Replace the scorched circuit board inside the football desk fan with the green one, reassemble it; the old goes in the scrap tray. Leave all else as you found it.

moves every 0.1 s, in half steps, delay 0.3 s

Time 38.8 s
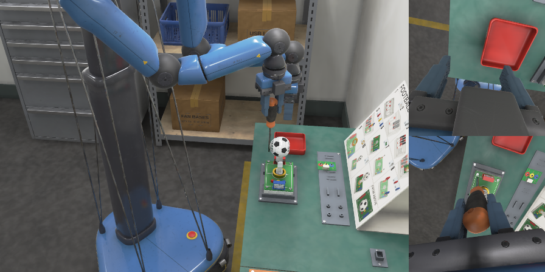C537 R544705544500600500596500529033e466661536 L567739593500600500484500401083e487681606

R500502500500568500500
R500500500
hold
hold
R500520500497500501500
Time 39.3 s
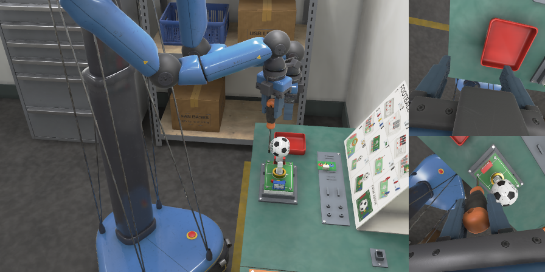C537 R544707545500600501571500430033e466661536 L567739593500600500484500401083e487681606

R497540501
R497536501500500500500
R500524500500492500500
R500520500500450500500
R497518501502406501500
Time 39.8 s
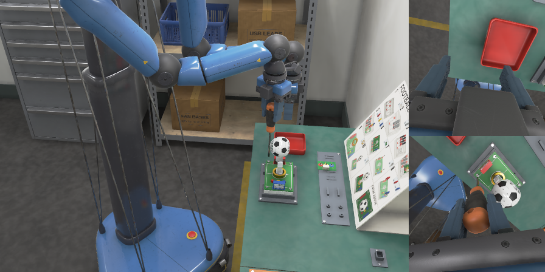C537 R544710545499600499570500429033e466662536 L567739593500600500484500401083e487681606

R497512498500388500500
R497510498500384500500
R498510496502382501500
R499510495502382501500
R499510497502384501500
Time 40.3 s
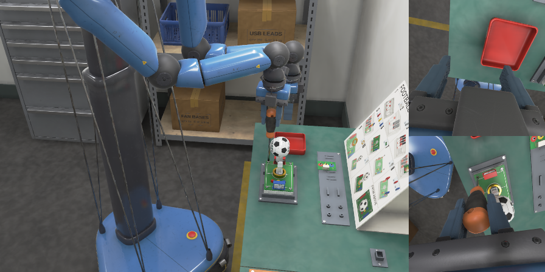C537 R544715545500600499598500480033e465662536 L566739593500600500484500401083e487681606

R499510497500384500500
R499510497500382500500
R499510497500384500500
R501510498500384500500
R501510498500382500500
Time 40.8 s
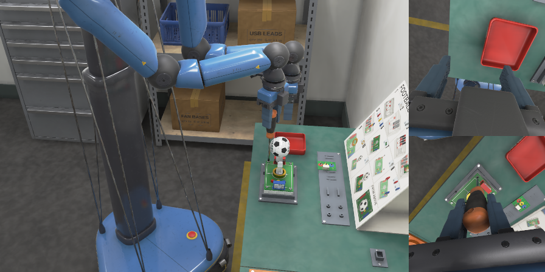C537 R544715544500600500560500580033e465662536 L566739593500600500484500401083e487681606

R501510498500382500500
R501510498500384500500
R503510499500384500500
R503510499500382500500
R500510500500382500500
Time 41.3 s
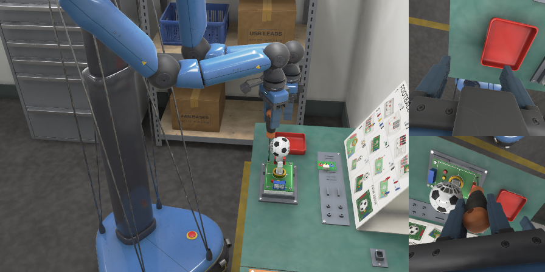C537 R544715544500600500464500593033e465662536 L566739593500600500484500401083e487681606

R500510500500384500500
R500510500500384500500
R499510502500382500500
R499510502500382500500
R499510502500392500500
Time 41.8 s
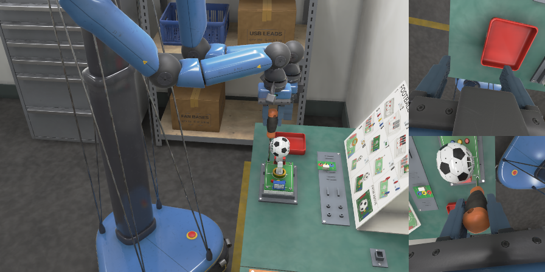C537 R545715544500600500400500498033e466661536 L566739593500600500484500401083e487681606

R498510499500434500500
R498510499500476500500
hold
hold
R498498499500510500500
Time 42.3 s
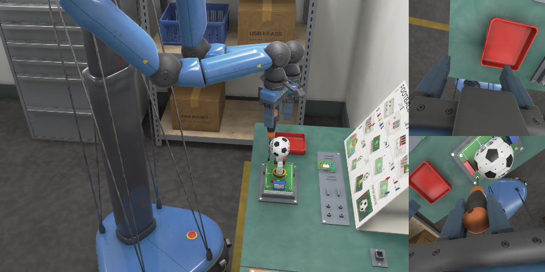C537 R545715545500600499444499417033e466661536 L566739593500600500484500401083e487681606

R499488497500524500500
R501484498500554500500
R501484498500584500500
R498486499500602500500
R498488499500612500500
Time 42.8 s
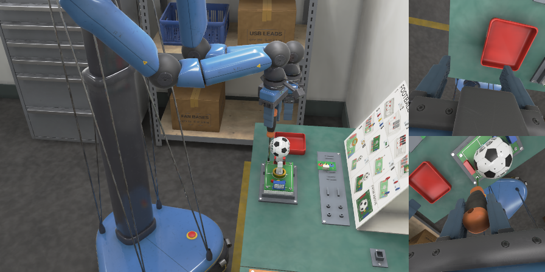C537 R545714545500600500440499420033e466662536 L567739593500600500484500401083e487681606

R499490497500616500500
R499488497498616499500
R498488499498616499500
R497488501500616500500
R498488499500616500500
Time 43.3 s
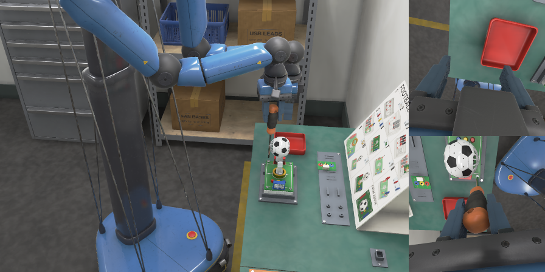C537 R545711544500600500400500504033e466661536 L567739593500600500484500401083e487681606

R498488499500618500500
R497490501500618500500
R497490501500616500500
R497488501500616500500
R497488501500618500500
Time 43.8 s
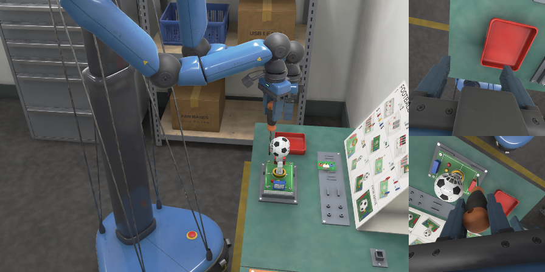C537 R545708544500600499450500587033e466661536 L567739593500600500484500401083e487681606

R499492502500618500500
R498496503500616500500
R498498503500616500500
R499500502500616500500
R501504503498618499500
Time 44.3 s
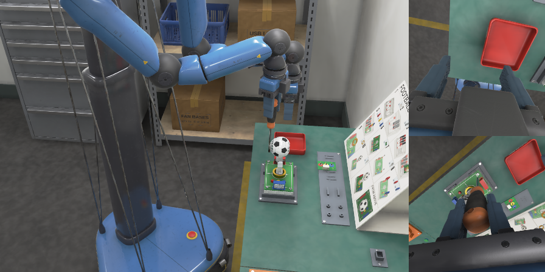C537 R544705544500600500566500575033e466661536 L567739593500600500484500401083e487681606

R501506503498618499500
R502506501500616500500
R502504501500608500500
R502502501500568500500
hold
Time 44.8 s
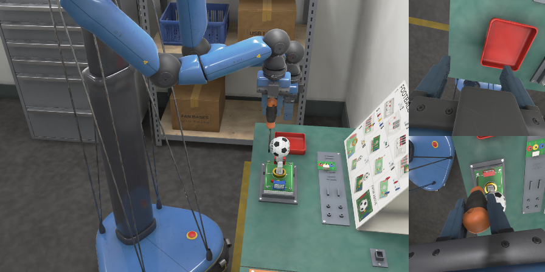C537 R544706545500600500599500485033e466661536 L567739593500600500484500401083e487681606

R500498500500504500500
hold
hold
R498520499
R498540499
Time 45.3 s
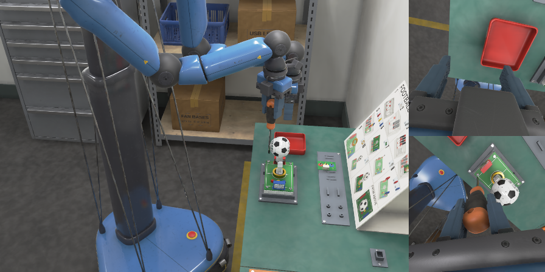C537 R544707545499600500570500429033e466661536 L567739593500600500484500401083e487681606

R497538498
R498524499499492497500
R498520499499450497500
R497518501500406500500
R498512499499388502500
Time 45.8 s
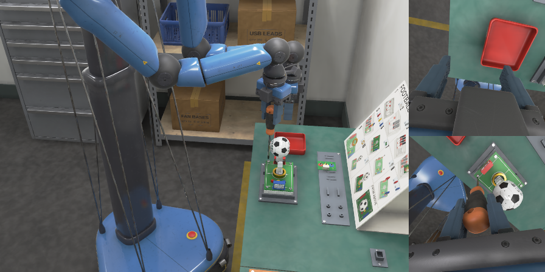C537 R544712545499600500570501429033e465662536 L567739593500600500484500401083e487681606

R499512497500384500500
R498512496500382500500
R499512497500382500500
R499512497499382502500
R500512496499384502500
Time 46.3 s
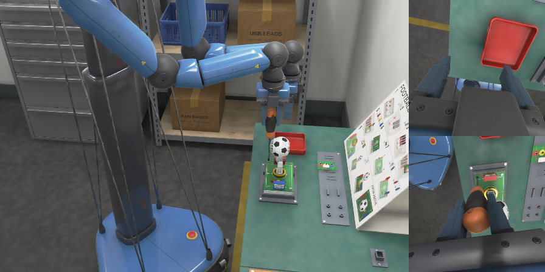C537 R544715545500600500600500502033e465662536 L566738594500600500484500401083e487681606

R500512496500384500500
R499512497500382500500
R501512498500382500500
R501512498500382500500
R501512498500382500500
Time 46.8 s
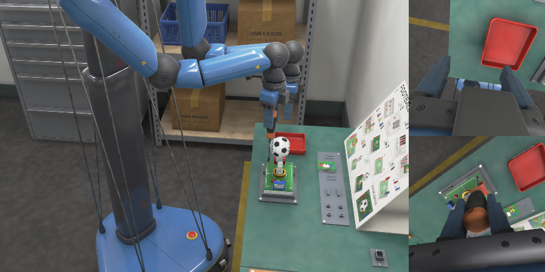C537 R544715544500600500541500591033e465662536 L566739594500600500484500401083e487681606

R501512498500384500500
R500512500500384500500
R500512500500382500500
R500512500500382500500
R500512500500382500500
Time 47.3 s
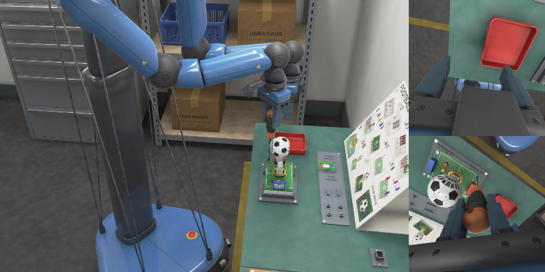C537 R545715544500600500436500577033e466662536 L566739593500600500484500401083e487681606

R499512502500384500500
R499512502500384500500
R499512502500382500500
R497512501500390500500
R498512499500432500500
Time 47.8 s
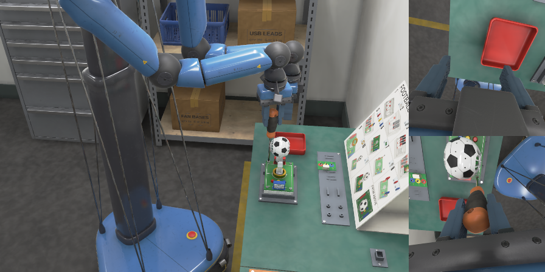C537 R545715544500600500401500486033e466661536 L566739593500600500484500401083e487681606

R498512499
R498512499500496500500
hold
hold
R498500499500510500500
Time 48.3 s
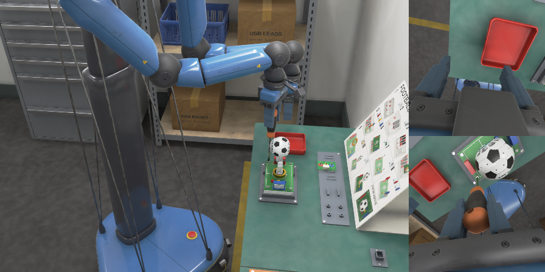C537 R545715545500600500446500416033e466661536 L566739593500600500484500401083e487681606

R498492499500524500500
R501490498500554500500
R501492498500584500500
R498496499500602500500
R498498499500612500500
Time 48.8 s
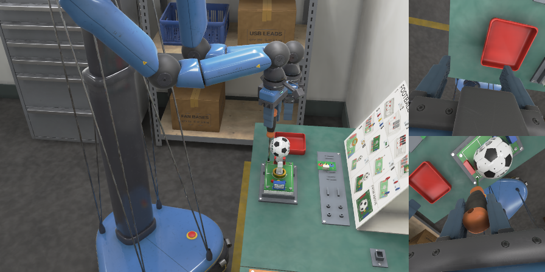C537 R545715545500600500440500420033e465662536 L567739593500600500484500401083e487681606

R499498497500616500500
R499500497500616500500
R498500499500616500500
R498500499500618500500
R498498499500616500500
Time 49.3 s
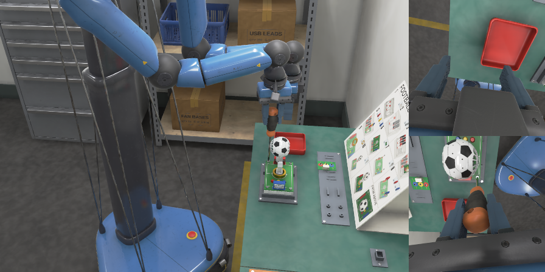C537 R545714544500600500400500505033e466662536 L567739593500600500484500401083e487681606

R496498500500616500500
R496500500500618500500
R497500501500616500500
R499498502500616500500
R499498502500618500500
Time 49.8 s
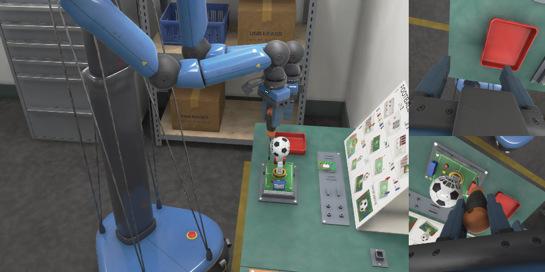C537 R544714544500600500461500592033e465662536 L567739593500600500484500401083e487681606

R499500502500618500500
R499500502500616500500
R499498502500616500500
R499498502500616500500
R501498503500616500500
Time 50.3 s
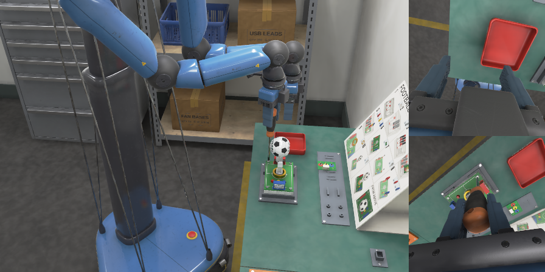C537 R544714544500600500566500575033e465662536 L567739593500600500484500401083e487681606

R501500503500618500500
R501500503498618499500
R501500503498600499500
R500508500500518500500
R498516499500428500500
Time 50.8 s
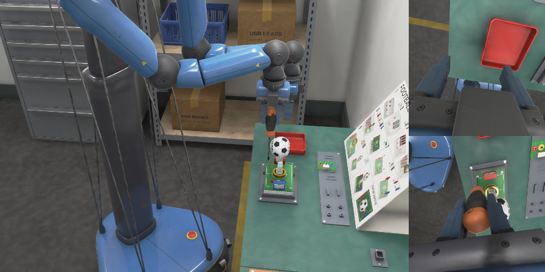C537 R544714545500600500596500474033e465662536 L567739593500600500484500401083e487681606

R497512498500390500500
R498508496500384500500
R499508497502382501500
R499508497499382502500
R499508497500382500500
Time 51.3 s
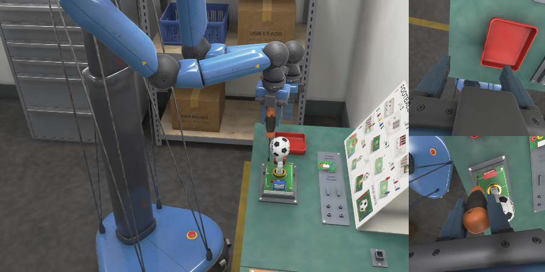C537 R544715545500600499598500480033e465662536 L566739593500600500484500401083e487681606

R499508497500384500500
R499508497500382500500
R501508498500382500500
R501508498500382500500
R501508498499382502500
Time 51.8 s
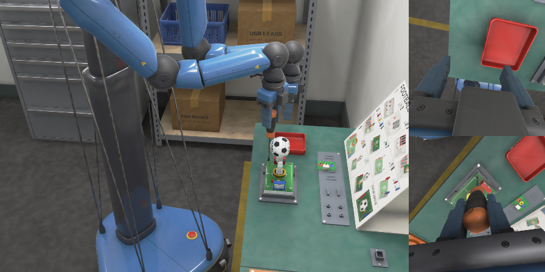C537 R544715544500600500560500580033e465662536 L567739593500600500484500401083e487681606

R501508498499384502500
R501508498500384500500
R500508500500382500500
R500508500500382500500
R500508500500382500500
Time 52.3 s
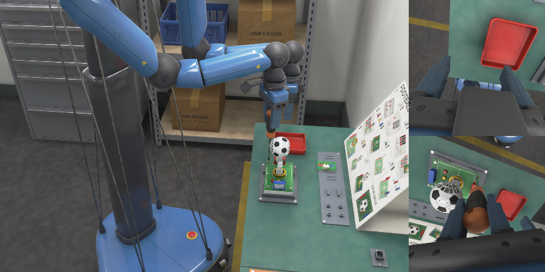C537 R544715544500600500464500593033e465662536 L566739593500600500484500401083e487681606

R500508500500382500500
R499508502500382500500
R499508502500382500500
R499508502500382500500
R499508502500390500500
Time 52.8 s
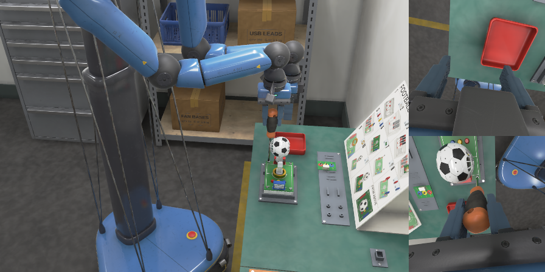C537 R545715544500600500400500497033e466662536 L566739593500600500484500401083e487681606

R497508501500432500500
R498508499500476500500
hold
hold
R498498499500510500500
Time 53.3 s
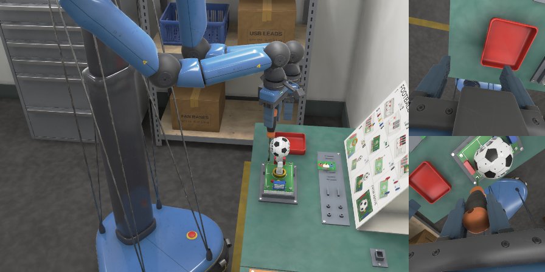C537 R545715545500600500445500417033e466662536 L566739593500600500484500401083e487681606

R498490499500524500500
R501490498500552500500
R501494498500582500500
R498498499500602500500
R498498499500612500500
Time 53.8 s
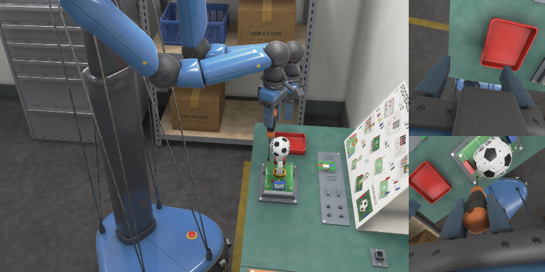C537 R545714545500600500439500421033e465662536 L567739593500600500484500401083e487681606

R499500497500616500500
R499500497500618500500
R498500499500616500500
R498498499500616500500
R498498499500616500500
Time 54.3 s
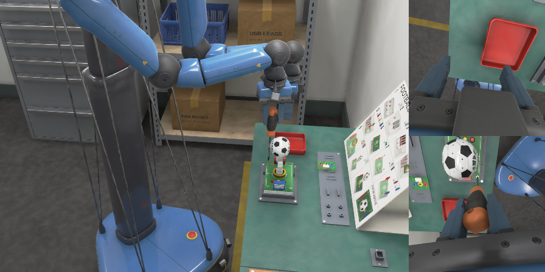C537 R545714544500600500400500504033e465662536 L567739593500600500484500401083e487681606

R498500499499618502500
R497500501499618502500
R497498501500616500500
R497498501498616499500
R497500501500616500500
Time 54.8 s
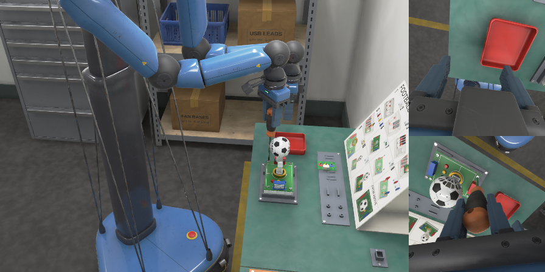C537 R544714544500600500450500587033e465662536 L567739593500600500484500401083e487681606

R498500503500618500500
R499498502500618500500
R499498502498616499500
R499498502498616499500
R501500503501616498500
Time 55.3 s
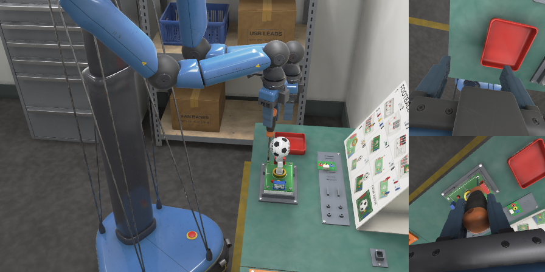C537 R544714544500600500557500582033e465662536 L567739593500600500484500401083e487681606

R501498503501616498500
R500498500500618500500
R502500501500602500500
R500510500500518500500
R497516501500428500500
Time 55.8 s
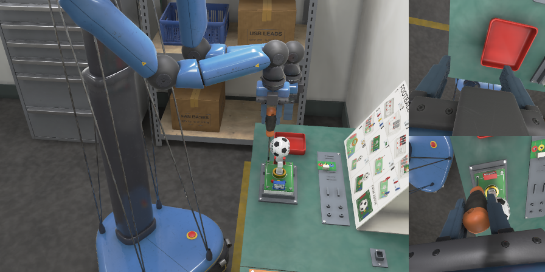C537 R544714545500600500597500474033e465663536 L567739593500600500484500401083e487681606

R498512499500390500500
R498508499500384500500
R499508497500382500500
R499508497500382500500
R499508497500382500500
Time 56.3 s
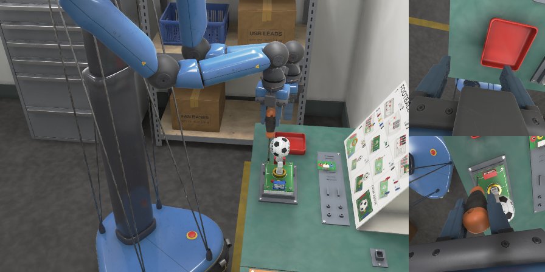C537 R544715545500600500598500481033e465662536 L567739593500600500484500401083e487681606

R499508497500382500500
R499508497499382502500
R499508497499382502500
R501508498500382500500
R501508498500382500500
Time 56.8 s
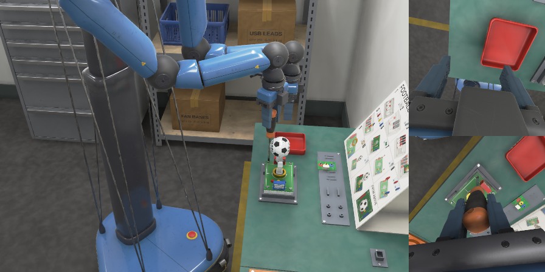C537 R544715544500600500569500573033e465663536 L567739593500600500484500401083e487681606

R501508498500382500500
R501508498500384500500
R501508498500382500500
R502508501500382500500
R502508501500382500500
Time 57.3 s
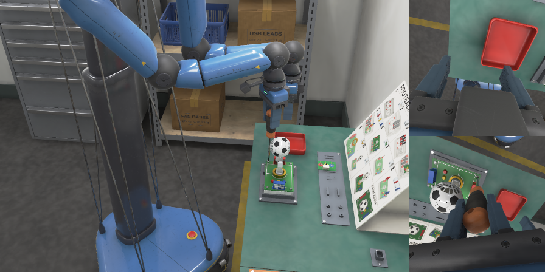C537 R544715544500600500454500589033e465662536 L566739593500600500484500401083e487681606

R499508502500382500500
R499508502500382500500
R499508502500382500500
R497508501500382500500
R497508501500390500500
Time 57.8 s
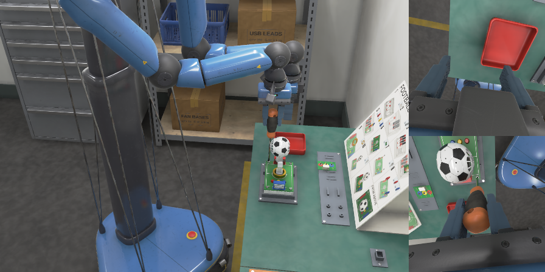C537 R545715544500600500400500498033e466662536 L567739593500600500484500401083e487681606

R497508501500432500500
R498508499500476500500
hold
hold
R498494499
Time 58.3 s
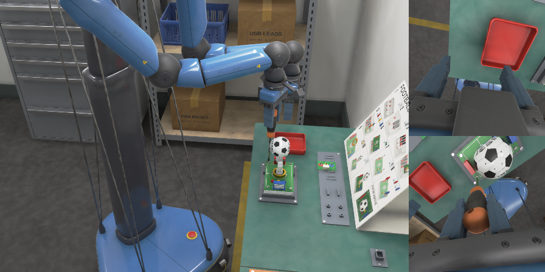C537 R545715545500600500444500417033e466662536 L567739593500600500484500401083e487681606

R498482499500508500500
R503476499500546500500
R503480499500586500500
R504480498500604500500
R507478497500608500500
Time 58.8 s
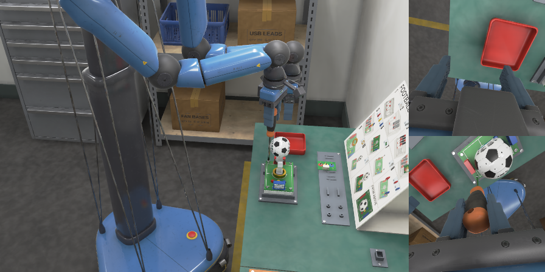C537 R545714545500600500445500416033e465662536 L567739593500600500484500401083e487681606

R515478495500608500500
R522480495500606500500
R527486493500608500500
R532492494500608500500
R531494495500606500500
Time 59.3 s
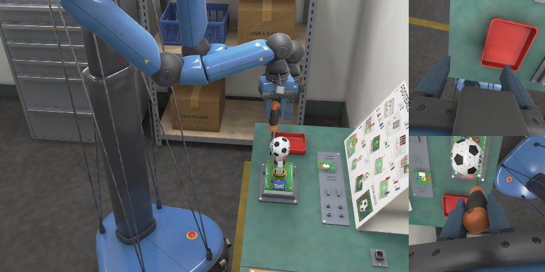C537 R547708544500600500400500497033e468660536 L567739593500600500484500401083e487681606

R529496494498608499500
R526496495500608500500
R524496496500608500500
R519496495500608500500
R517498499500608500500
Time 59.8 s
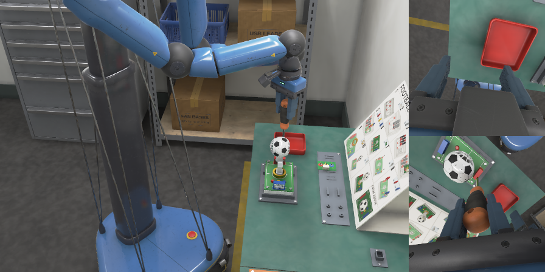C537 R555706542500600500446500584033e475653536 L567739593500600500484500401083e487681606

R514500499500608500500
R510502499498608499500
R505504499498608499500
R502506501501606498500
R501504503501608498500
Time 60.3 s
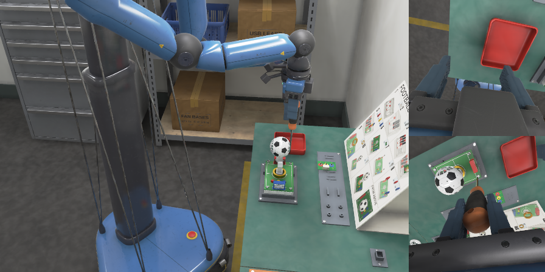C537 R560705541499600500535500594033e481646536 L567739593500600500484500401083e487681606

R501504503500608500500
R501502503500608500500
R499500502500608500500
R502500501500608500500
R502500501500600500500
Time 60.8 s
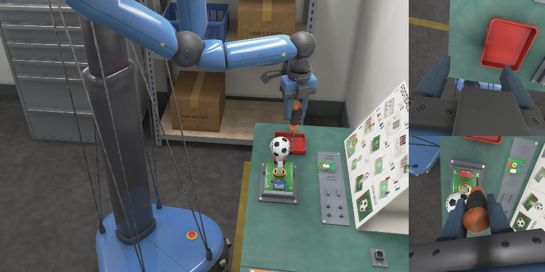C537 R562707542500600500600500507033e482645536 L567739593500600500484500401083e487681606

R500500500498562499500
hold
R499498502500502500500
hold
R500498500
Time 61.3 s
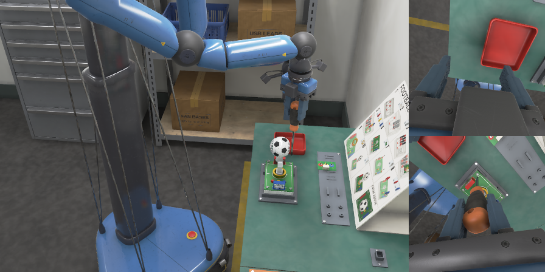C537 R562707542500600500569500427033e482645536 L567739593500600500484500401083e487681606

hold
R500510500
R500530500
R500536500
R500528500
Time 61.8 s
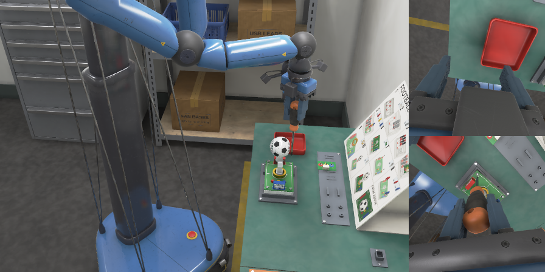C537 R562707542500600500568500427033e482645536 L567739593500600500484500401083e487681606

R500520500500474500500
R498520499500426500500
R498516499500394500500
R497510498500386500500
R497510498500384500500
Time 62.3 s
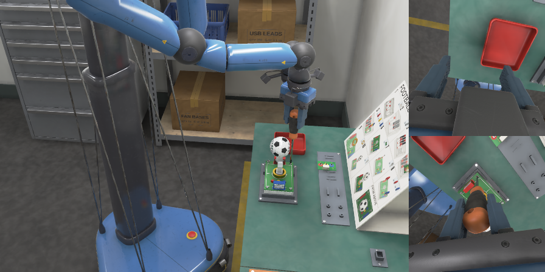C537 R562716542500600500579500439033e483643536 L567739593500600500484500401083e487681606

R499510497502382501500
R499508497502382501500
R499508497500382500500
R499508497500382500500
R499508497500384500500
